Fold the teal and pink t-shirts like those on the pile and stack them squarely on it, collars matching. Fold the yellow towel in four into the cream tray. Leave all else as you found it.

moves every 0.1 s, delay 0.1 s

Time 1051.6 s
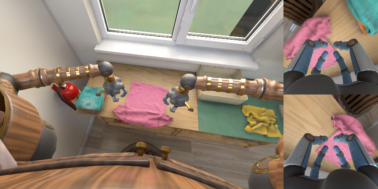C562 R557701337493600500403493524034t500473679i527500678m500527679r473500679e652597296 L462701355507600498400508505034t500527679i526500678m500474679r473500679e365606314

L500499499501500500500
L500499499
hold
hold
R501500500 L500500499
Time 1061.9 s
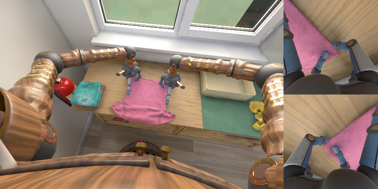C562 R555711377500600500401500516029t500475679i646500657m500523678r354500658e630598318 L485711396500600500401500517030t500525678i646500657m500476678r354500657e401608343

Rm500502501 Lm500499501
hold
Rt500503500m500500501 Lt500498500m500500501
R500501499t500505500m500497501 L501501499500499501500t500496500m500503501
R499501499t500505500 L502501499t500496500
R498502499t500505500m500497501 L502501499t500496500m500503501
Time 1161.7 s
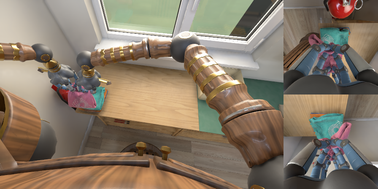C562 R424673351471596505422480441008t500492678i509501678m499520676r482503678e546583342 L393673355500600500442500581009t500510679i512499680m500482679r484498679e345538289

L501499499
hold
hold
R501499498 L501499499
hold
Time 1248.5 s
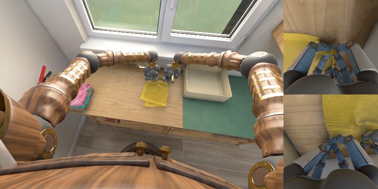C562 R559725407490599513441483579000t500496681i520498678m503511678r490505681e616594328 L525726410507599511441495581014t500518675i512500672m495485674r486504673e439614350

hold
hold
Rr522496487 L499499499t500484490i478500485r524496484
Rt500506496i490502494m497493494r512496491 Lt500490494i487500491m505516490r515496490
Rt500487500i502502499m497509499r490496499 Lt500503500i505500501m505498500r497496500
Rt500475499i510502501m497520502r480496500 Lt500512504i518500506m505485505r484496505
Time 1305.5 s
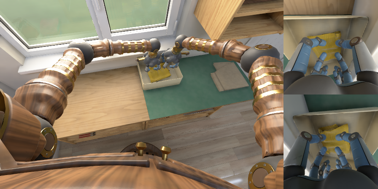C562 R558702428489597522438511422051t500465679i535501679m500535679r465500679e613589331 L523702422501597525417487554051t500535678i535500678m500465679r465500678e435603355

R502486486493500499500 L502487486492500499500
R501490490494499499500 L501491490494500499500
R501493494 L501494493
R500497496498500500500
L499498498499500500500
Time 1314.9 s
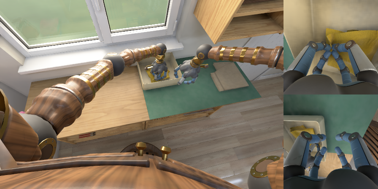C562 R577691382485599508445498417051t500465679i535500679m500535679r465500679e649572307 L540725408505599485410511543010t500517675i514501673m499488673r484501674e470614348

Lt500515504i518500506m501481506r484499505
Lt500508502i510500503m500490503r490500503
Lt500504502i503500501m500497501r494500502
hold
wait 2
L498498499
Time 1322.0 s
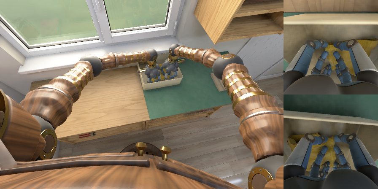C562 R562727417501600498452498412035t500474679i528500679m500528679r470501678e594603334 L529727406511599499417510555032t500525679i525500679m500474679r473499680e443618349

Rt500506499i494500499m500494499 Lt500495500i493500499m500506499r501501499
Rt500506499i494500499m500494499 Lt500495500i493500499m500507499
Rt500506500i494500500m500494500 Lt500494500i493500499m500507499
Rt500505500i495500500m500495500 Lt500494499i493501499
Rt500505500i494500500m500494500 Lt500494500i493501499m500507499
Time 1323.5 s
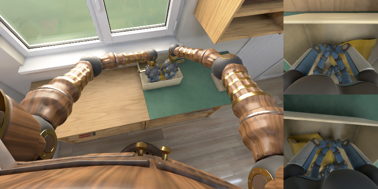C562 R562727416501600497452498412003t500488679i509507677m497511678r479500674e593603334 L529727406512599499417510555008t500511678i512498680m499484680r486499672e443618349

hold
R499501498
Rr523500486 L499502498
R498501498
hold
hold
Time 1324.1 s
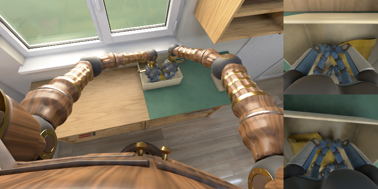C562 R561727417502600497452498412003t500488679i509507677m496511678r479499673e592603334 L529727406512599499417510555008t500511678i512498680m499484680r486499672e443618349

R498501497
hold
R498501498
hold
R498501498
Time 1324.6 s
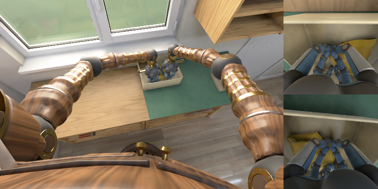C562 R561727416502600497452498412003t500488679i509507677m496511678r479499673e592603334 L529727406512599499417510555008t500511678i512498680m499484680r486499672e443618349

hold
R498501498
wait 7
R498498498 L499500499
R498495498 L499497499
R499491498 L499492499
R499487499 L500488500
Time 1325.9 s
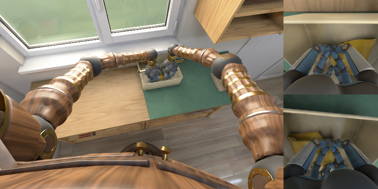C562 R560727416502600497452498412003t500488679i509507677m496511678r479499673e592602334 L529727406511599499417510555008t500511678i512498680m499484680r486499672e442618349

R499485499 L500486500
R499486499 L500487499
R499488499 L500490499
R499491499 L500493499
L500496499
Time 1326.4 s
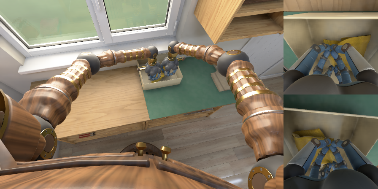C562 R560720416502600497452498412003t500488679i509507677m496511678r479499673e596598334 L529721406511599499417510555008t500511678i512498680m499484680r486499672e440615350

R500498499
hold
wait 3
R500499498
R500499497
hold
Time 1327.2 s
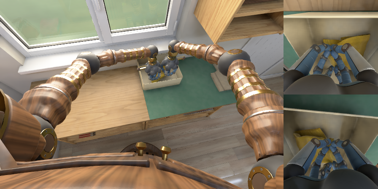C562 R560719416501600497452498412003t500488679i509507677m496511678r479499673e597598334 L529720406511599499417510555008t500511678i512498680m499484680r486499672e440615350

hold
hold
R500501498e490503503 L500502498
R500504498 L500506498
R500505498500500500500 L500508498
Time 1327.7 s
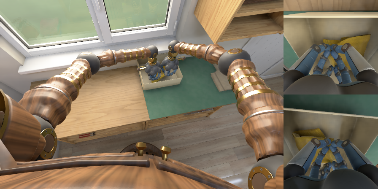C562 R560720416502600497452498412003t500488679i509507677m496511678r479499673e596597335 L529721406511599499417510555008t500511678i512498680m499484680r486499672e441616349

R499505498 L500508498
R500505498 L500508498
R500504498 L501507498
L500503499
R500499498
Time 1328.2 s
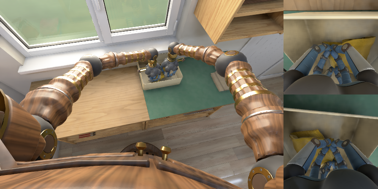C562 R560723416501600497452498412003t500488679i509507677m496511678r479499673e595599334 L530725406511599498417510555008t500511678i512498680m499484680r486499672e442618348

R500499498
hold
Lt500476484i463502471m501539472r521501486
Lt500486489i475502480m501527480r513501492
Lt500505497i499502493m501504493r496501501
Lt500518501i517502499m501486499r483501506
Lt500519501i520500500m501483500r481499507
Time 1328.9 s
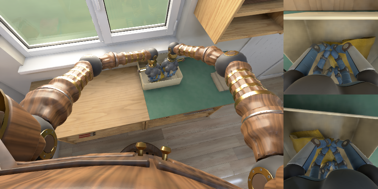C562 R560723416501600497452498412003t500488679i509507677m496511678r479499673e595599334 L529725406511599499417510555011t500514677i514500678m499484678r486501672e442618348

Li520500503m501482503r485499506
Lt500505501i508500502m500492502r494500502
Li501500501m500499501
Lt500499500
hold
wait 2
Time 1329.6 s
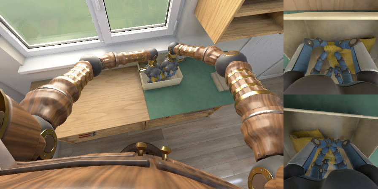C562 R560723416501600497452498412003t500488679i509507677m496511678r479499673e595599334 L529725406511599499417510555044t500532679i532500679m500468679r468500679e442618348

L500498499500500499500
hold
L499498498501500498500
L499497498501500498500
L499496499500500497500r500499500e499498501
L499496499500500496500r501500500
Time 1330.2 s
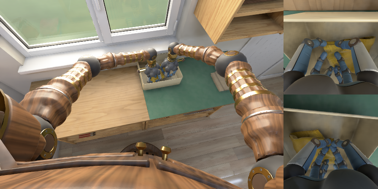C562 R560723416501600497452498412003t500488679i509507677m496511678r479499673e595599334 L529724406514599499418512555044t500532679i532500679m500468679r468500679e439618348

L498495499501500496500
L498494497501500497500
L499493498501500497500
L499493499
L499494499500500499500
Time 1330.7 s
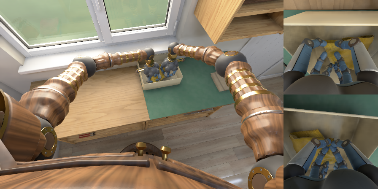C562 R560723416501600497452498412003t500488679i509507677m496511678r479499673e595600334 L529722406520598501418516555044t500532679i532500679m500468679r469500679e434618347

L499496498r499500500
hold
hold
hold
R501498499500500502500 L503503499
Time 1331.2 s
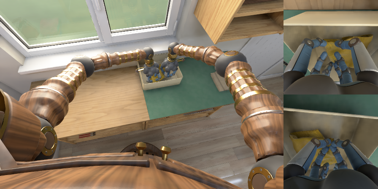C562 R560723416501600497452498412003t500488679i509507677m496511678r479499673e595600334 L529721406521598501419517555044t500532679i532500679m500468679r468500679e433618347

R502498499499500504500 L505507498501500500500
R502499498498500505500 L505509497502500500500
R501499498499500505500 L503509498
L501510498
R501499499500500502500 L500509498
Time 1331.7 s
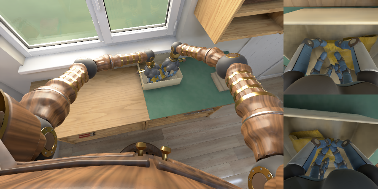C562 R561723416494600495452493412003t500488679i509507677m496511678r479499673e596601333 L531725406521598502419516556044t500532679i532500679m500468679r468500679e435620347

L500505498
hold
L500503499
Lt500501501r501500500
Lt500499501i499501501m500503500r503500500
Lt500497501i496501501m500505500r505500500
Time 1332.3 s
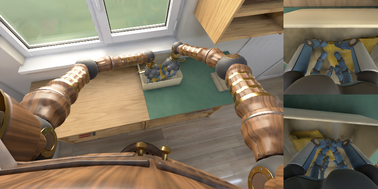C562 R561723416493600495452492412003t500488679i509507677m496511678r479499673e596602333 L531727406521598502418516556042t500530678i530499678m500469679r469500679e437621346

L499503498t500496501m500506500r505500500
Lt500496501i496501501m500506500r506500500
L498503498t500496500i496501500m500506499r506500499
Lt500495500i495501500m500506499r507500499
Lt500495500i495501500m500506499r507501499
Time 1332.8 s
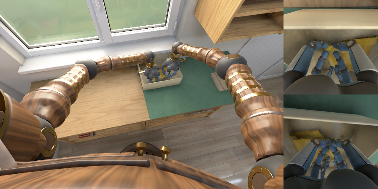C562 R561723416493600495452492412003t500488679i509507677m496511678r479499673e596602333 L530727406521598502418516556028t500523679i523499678m500476679r473499680e436621346

L498503498t500496500m500506499r507501499
L498504497t500495500i495501500m500506500r502501499
L498504497t500495500i495501500m500506499
Lt500500499i495502500m500507499
L498504498t500501500i494502500m500508499
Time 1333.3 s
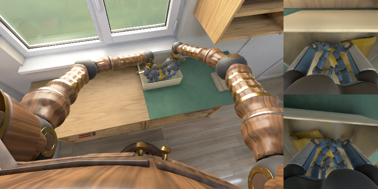C562 R561723416493600495452492412003t500488679i509507677m496511678r479499673e596602333 L530727406521598503419516556018t500518679i518498679m500481680r474499680e435621346

L498504498i499502500m500508499
L498505498t500495498i493502496m501510494r510501495
L497505498t500485492i479502487m501524484r525501487
Lt500477486i467501477m501535474r536500478
L498504498t500476484i466501475m502536473r534500477
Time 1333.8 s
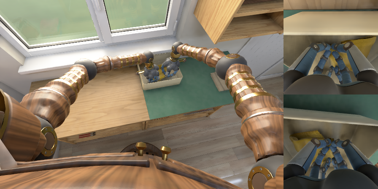C562 R561723416493600495452492412003t500488679i509507677m496511678r479499673e596602333 L529727406522598502419517556010t500516678i513499677m498486679r480499677e435621346

hold
hold
hold
R500498499
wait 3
R500498499 L498501498
R500496499 L498497498500500502500
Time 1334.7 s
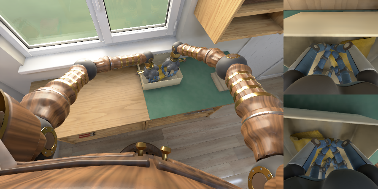C562 R561723416493600495452492412003t500489679i509507677m496511678r479499673e596602333 L529727406522598502419517556009t500515677i512499677m498486678r482500677e435622346

R500494499 L499493499
R500493499 L500488499499500502500
R500492499 L499485499499500503500e507488508
R500492498 L500485500500500503500
R499494498 L500488500500500502500
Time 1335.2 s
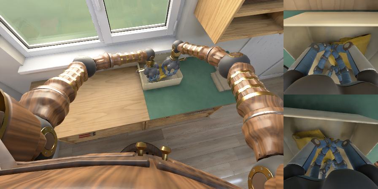C562 R561720416493600495452492412003t500489679i508507677m495511678r480499673e599600333 L529722406517598502418513556008t500514677i512499677m499487678r482500676e435617348

R499496498 L500491499
L499495499
hold
hold
hold
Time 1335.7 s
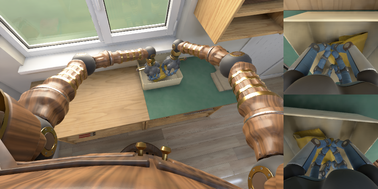C562 R561719416493600495452492412003t500489679i508507677m495511678r480499673e599599333 L529719406516599502418513555008t500514677i512499677m499487678r482500676e435616349

R500493499500501500500 L500494499500500501500
R500487500 L499488500
R499482500501501500500e501490503 L499482501500501501500
R499478500e504487502 L499479501500501502500
R499474501502501501500e507486502 L499475501501501502500
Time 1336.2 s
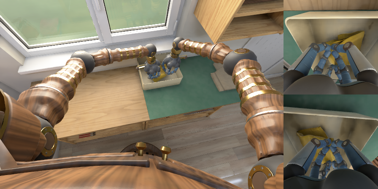C562 R560714417493600495451493413003t500489679i508507677m495511678r480499673e601596333 L529714406515599502418512556008t500514677i512499677m499487678r482500676e434614350

R499472500 L499474501500501502500
R500471499501501500500 L499472502500501502500
R499471499 L498472502500502501500
R499471500500502500500 L498472503500502501500
R499471499500503501500e503486502 L498473502500502501500e502484508
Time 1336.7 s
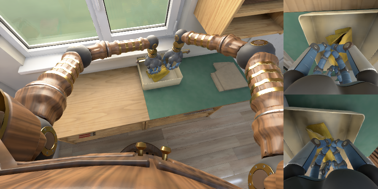C562 R560699418492600498450494414003t500489679i508507677m495511678r480499673e609586333 L528699408512599502419509558008t500514677i512499677m499487678r482500676e432607353

R499472498e503484502 L499473501500502501500
R500472499500502500500 L498472502500502501500
R500471499 L499472500499502501500
R499472497499502500500 L499472498499502500500
R500472494499503500500 L499473496500502500500
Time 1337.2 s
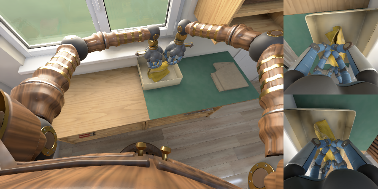C562 R560682417492600498446494416003t500489679i509507677m495511678r480499673e615575333 L527683409511599501422508562008t500514677i512499677m499487678r482501676e429597356

R501473491500503500500e508484497 L500473494500502500500
R502473488500502500500e509483497 L501473491500503500500
R502474486500502500500e509485496 L501473489e499487504
R502475485500502500500e510486495 L501475488500502501500e501487504
R502476485499502500500e509487495 L501477487499502500500e501490503
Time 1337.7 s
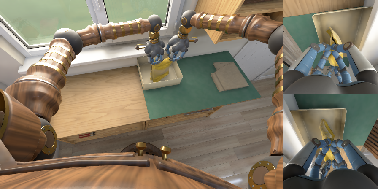C562 R561668411492600500442495419003t500489679i509507677m495511678r480499673e623563329 L528668405511599501424507565008t500514677i512499677m499487678r482501676e426590358

R503480484499502500500e509490495 L502481486499502500500e500493502
R502483484e509491494 L502483486e502494502
R502487486e507494495 L502487486e501496501
R501490489e504497497 L502490489
R501495493 L501495494
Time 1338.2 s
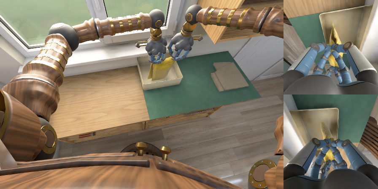C562 R562660405492600499441495420003t500489679i509507677m495511678r480499673e628557326 L529661399511599501425508566008t500514677i512499677m499487678r482501676e424587359

L499498498
L499499499500501500500
R499499499500501500500
hold
L499499498
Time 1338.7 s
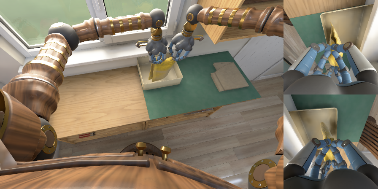C562 R562659403492600499440494420003t500489679i509507677m495511678r480499673e629557325 L529660398511599501426508567008t500514677i512499677m499487678r482501676e424586358

hold
hold
hold
hold
hold
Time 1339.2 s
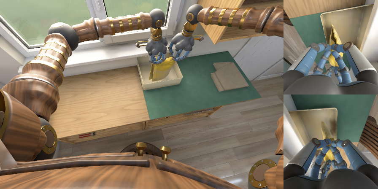C562 R562659404492600499440494420003t500489679i509507677m495511678r480499673e629557325 L529660398511599501426508567008t500514677i512499677m499487678r482501676e424586359

hold
hold
hold
hold
hold
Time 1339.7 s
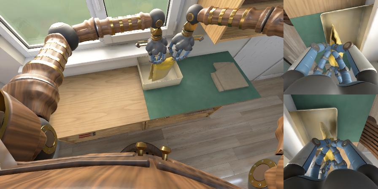C562 R562659404492600499440494420003t500489679i509507677m495511678r480499673e629557325 L529660398511599501426508567008t500514677i512499677m499487678r482501676e424586359

hold
hold
hold
hold
hold
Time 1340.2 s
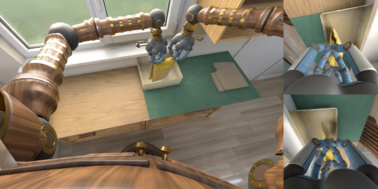C562 R562659404492600499440494420003t500489679i509507677m495511678r480499673e629557325 L529660398511599501426508567008t500514677i512499677m499487678r482501676e424586359

hold
hold
hold
hold
hold
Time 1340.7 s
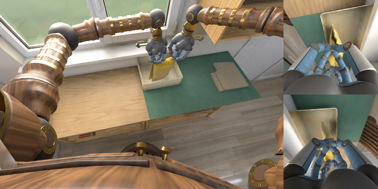C562 R562659404492600499440494420003t500489679i509507677m495511678r480499673e629557325 L529660398511599501426508567008t500514677i512499677m499487678r482501676e424586359

hold
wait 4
R499498504 L499499504
R498497510501500500500 L498499510501500500500
R497498515502500500500 L497499515502500500500
R497498519502501500500e485506510 L496499519
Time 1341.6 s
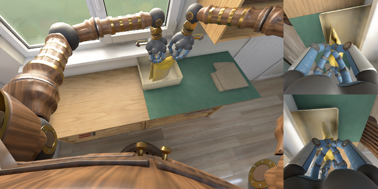C562 R562659407492600500440495420003t500489679i509507677m495511678r480499673e627558327 L529660401511599501426507567008t500514677i512499677m499487678r482501676e425586359

R496497522502501501500e482506512 L496499523502501501500
R495497524503501501500e482508511 L495499524503501501500
R496498524503501500500e481510511 L495500525503500500500
R496498524503500500500e479509512 L496499525503500500500
R496498524504501500500e479507512 L496498525504501501500
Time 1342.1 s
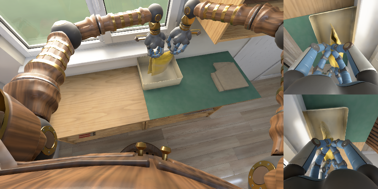C562 R560658419491600503439496421002t500489679i509507677m495511678r480499673e620560331 L527661413510599504426504568008t500514677i512499677m499487678r482501676e428585360

R496501523504501500500e479511511 L495500524504501501500e509500501
R496501524504501501500e478512511 L495501524504501501500e512496502
R496502523504501501500 L496502524504501501500
R496503521504501500500 L497504522
R497503518504501500500 L496505519503500500500
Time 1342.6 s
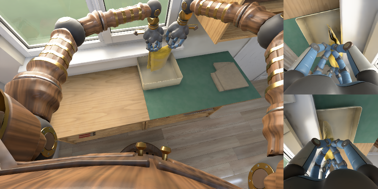C562 R558659434489599509438500421002t500488679i509507677m495511678r480499673e609565336 L525661429508599510428499569008t500514677i512499677m499487678r482501676e434583361

R498503514 L497504515503500500500
R498502510502500500500 L498502510503500501500
R498500505 L499501505
L499499501501500500500
hold
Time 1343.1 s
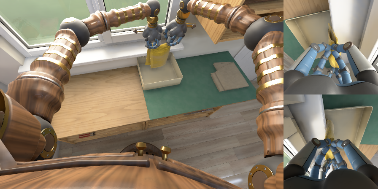C562 R557661441489599512438503422002t500488679i509507677m495510678r480499673e604567337 L524664436508599513428496569008t500515677i512499677m498487678r482501676e437583361

R500498498501501500500
R500499498 L499499498
R500499498
hold
hold
